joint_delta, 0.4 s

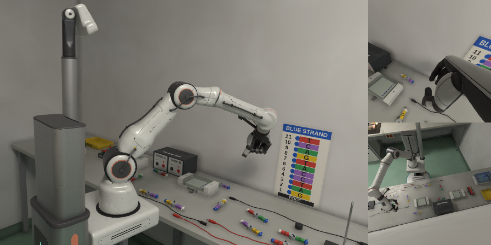R joints 26 35 74 25 71 -72, 733 -140 264, -8 35 -93, 97 25 0, 11, tips 24 43 155, 25 90 156, 9 62 105, -14 57 94, -30 56 85. Torso joints 515. Base. Camera -521 -884 720, 71 68 -21, 70 -71 7

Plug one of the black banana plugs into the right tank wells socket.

R500501502502497498499t500500500i500500501m500500499l500499500 T457
